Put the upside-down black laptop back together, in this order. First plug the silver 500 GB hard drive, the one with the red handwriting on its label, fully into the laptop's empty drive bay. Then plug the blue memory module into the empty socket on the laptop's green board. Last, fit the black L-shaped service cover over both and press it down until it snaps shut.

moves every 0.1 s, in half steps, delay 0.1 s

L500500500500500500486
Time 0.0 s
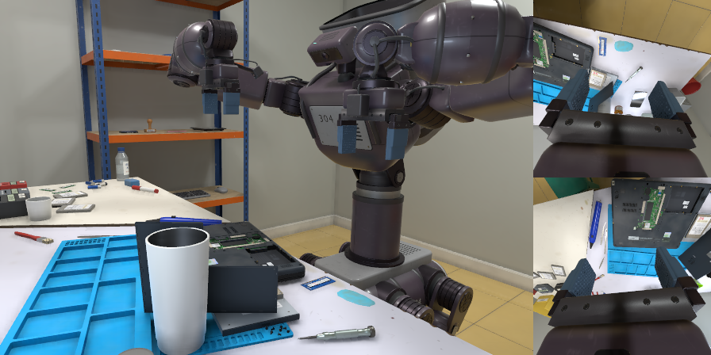C510 R471504486500600501558501419094e433469564 L545520415501600500558500419094e629476394

L489510498500502500500
L474526496500504500500
L453546492500506500500
L434562490500510500500
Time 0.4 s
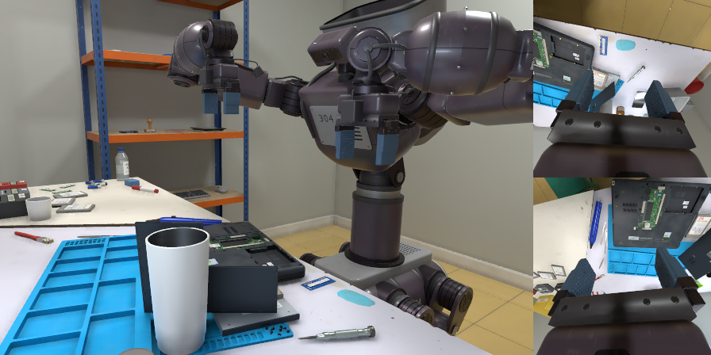C510 R471504486500600501558501419094e433469564 L540525414501600500556500417080e622488390

L421572491500512500500
L419576490499512502500
L420576488499512502500
L422576489499512502500
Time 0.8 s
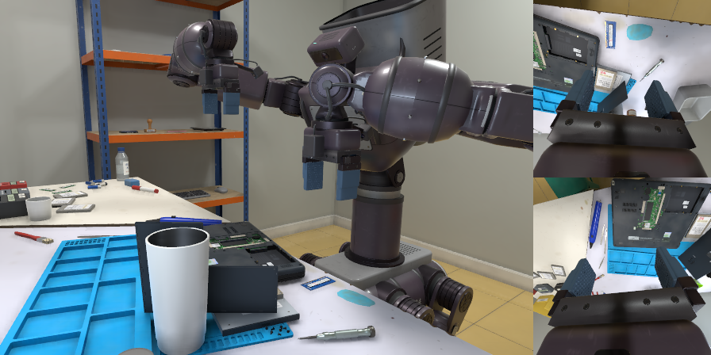C510 R471504486500600501558501419094e433469564 L525539412501600500549500413080e609505388

L422576489499512502500
L423576488499512502500
L430574485499510502500
L438576483500508500500
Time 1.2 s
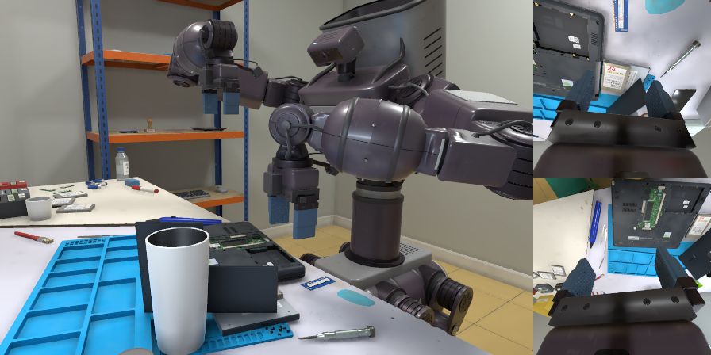C510 R471504486499600501558501419094e433469564 L509555410500600500542500409080e594518389

L449572480
L458570481499504502500
L469556486
L485536491
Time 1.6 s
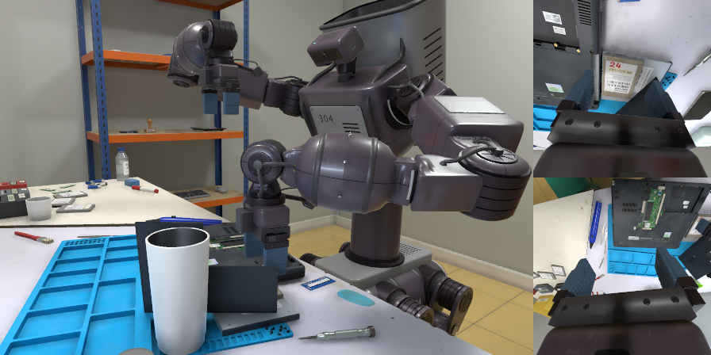C510 R471504486500600501558501419094e433469564 L498570406501600500538500407080e584527393

L496516495
hold
L500502500
hold
hold
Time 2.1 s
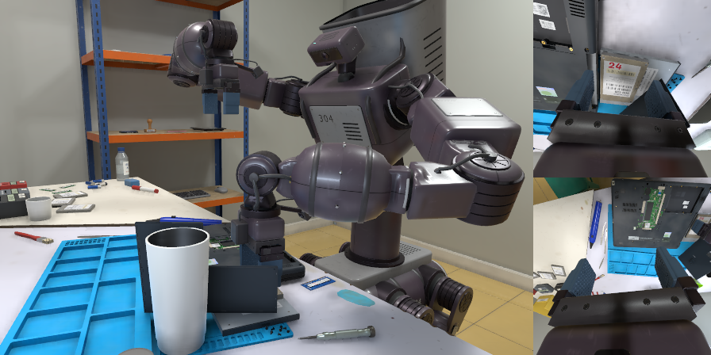C510 R471504486500600501558501419094e433469564 L497573406500600500538500407080e583529394

hold
L497508498
L490516496503500499500
L490524496
L492524498
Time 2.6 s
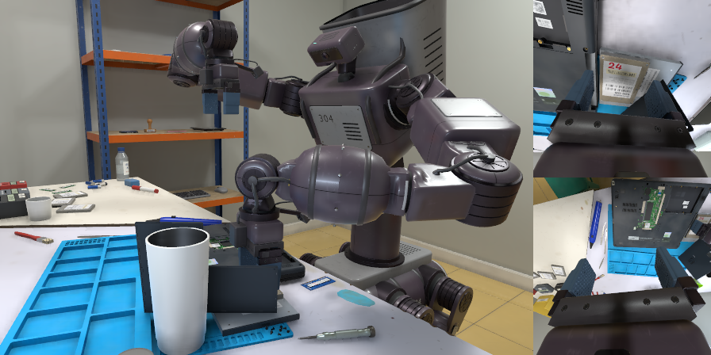C510 R471504486500600501558501419094e433469564 L496575405500600500538500407080e582530394

L498520499
L498514499
L500508500
hold
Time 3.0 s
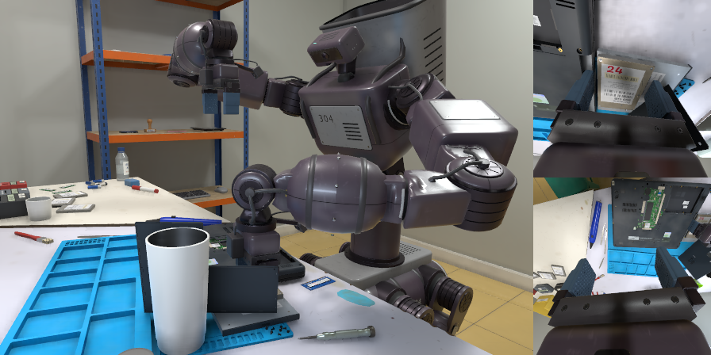C510 R471504486500600501558501419094e433469564 L495579405500600501538501407080e581532395

hold
L500498500500500500495
hold
hold
L500500500500500500495
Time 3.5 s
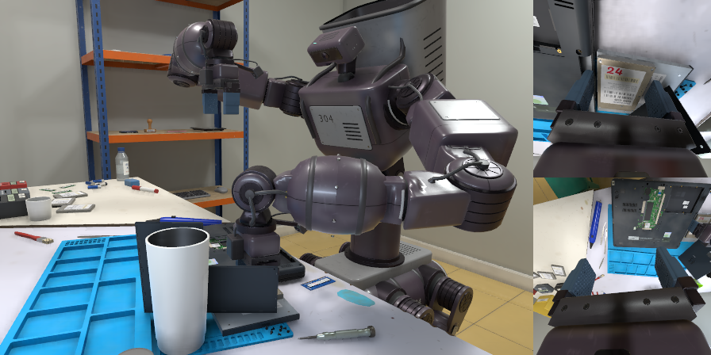C510 R471504486500600501558501419094e433469564 L495580405500600501538501407075e581532395

L500500500500500500495
L500500500500500500495
L500500500500500500495
hold
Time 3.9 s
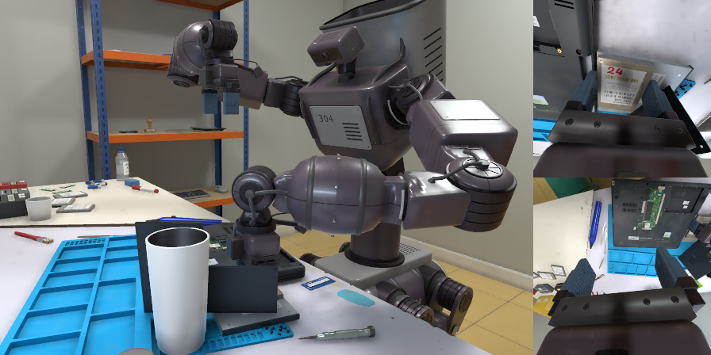C510 R471504486500600501558501419094e433469564 L495580405500600501538501407069e581532395

L500500500500500500495
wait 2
L500488500
L504476505500506500500
L514462516500522500500
L527456528500542500500
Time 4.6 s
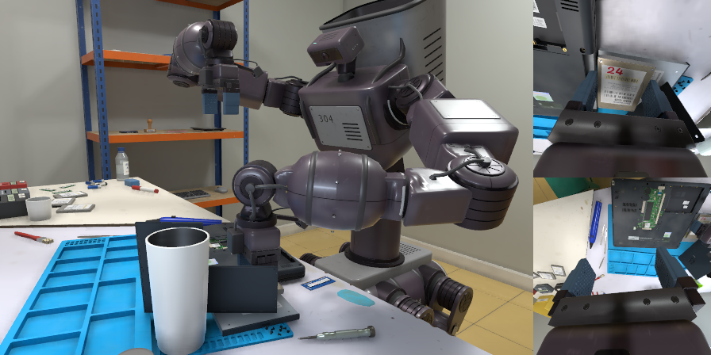C510 R471504486500600501558501419094e433469564 L496576406500600501535501406069e581531395

L530462539500556500500
L524476545500564500500
L514490546500566500500
L507498546500566500500e493490496
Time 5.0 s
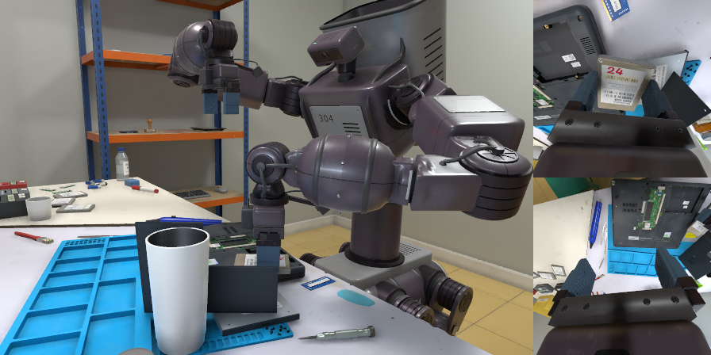C510 R471504486500600501558501419094e433469564 L501570414500600500493501400069e585527392

L504502547500566500500e489492498
L502502546500566500500e487496502
L502504546500566500500e485498502
L502504546500566500500
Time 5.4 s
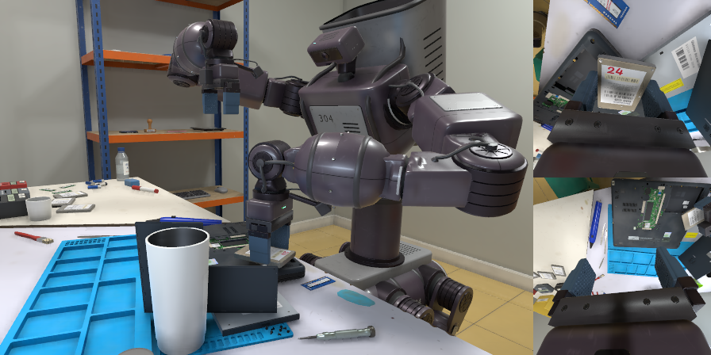C510 R471504486500600501558501419094e433469564 L502570424501600500447501415069e583525392

L502504546500566500500
L503504544500564500500
L504510543500554500500
L503516537500540500500
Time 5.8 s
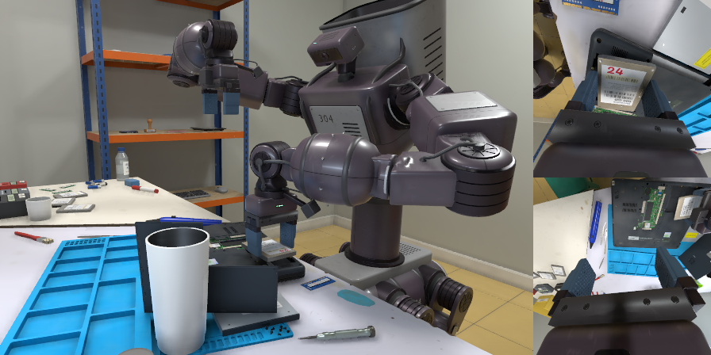C510 R471504486500600501558501419094e433469564 L503571434501600500414501449069e579525393

L503518525500522500500
L502514513
L502508504502502501500
hold
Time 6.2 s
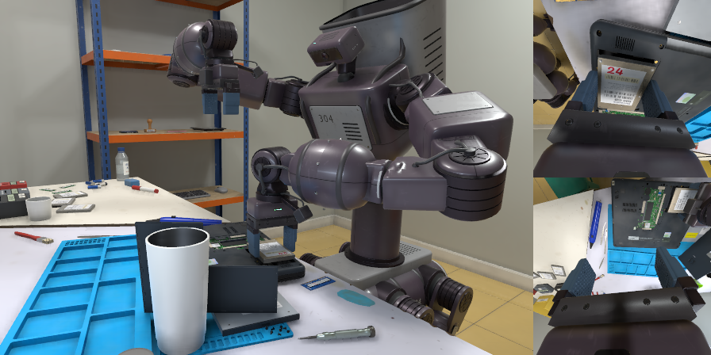C510 R471504486500600501558501419094e433469564 L503575438501600500408501461069e577527394

hold
hold
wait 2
L498502499498500499500
L498504499
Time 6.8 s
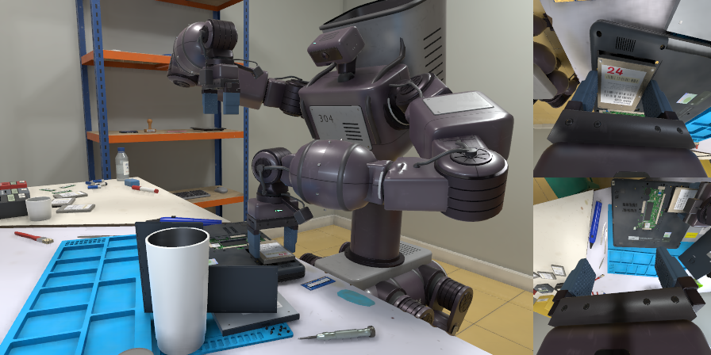C510 R471504486500600501558501419094e433469564 L503575438500600501408500462069e578528394

L500506500
L501506498
L500506500
L500506500
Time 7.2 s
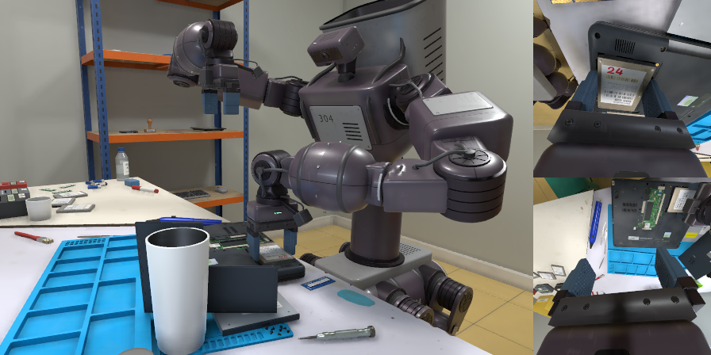C510 R471504486500600501558501419094e433469564 L503576438501600500408501462069e577528394

L500508500
L500506500
L500504500
L500500500
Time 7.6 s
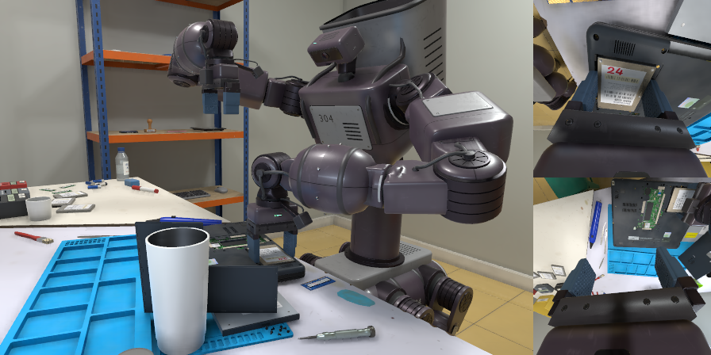C510 R471504486500600501558501419094e433469564 L503577438500600500408500462069e578529394

hold
hold
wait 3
L500500500501500498510
L500500500501500498507
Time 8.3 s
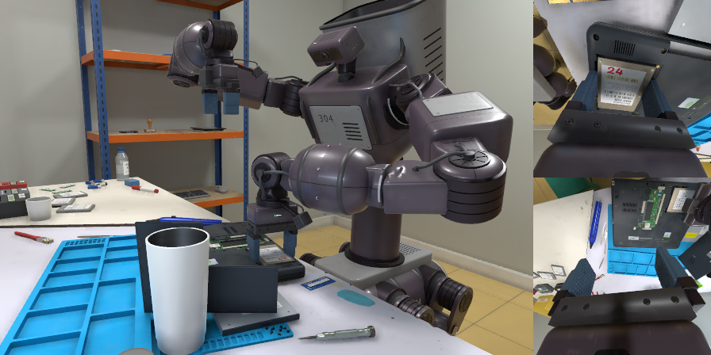C510 R471504486500600501558501419094e433469564 L503577438501600500408501462069e578529394

hold
hold
hold
hold
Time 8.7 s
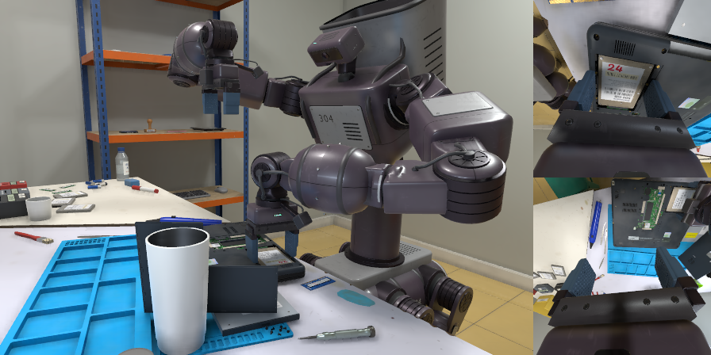C510 R471504486500600501558501419094e433469564 L503577438501600500408501462076e578529394

L500500500
L500498500
L498498503500500500468
L495496511
L495498516
L494500517
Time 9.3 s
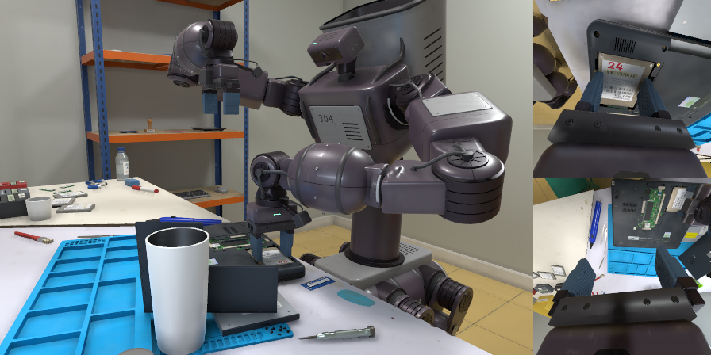C510 R471504486500600501558501419094e433469564 L503577439501600500408501461048e577529394

L493504515501502498500
L495504509
L498504503
hold
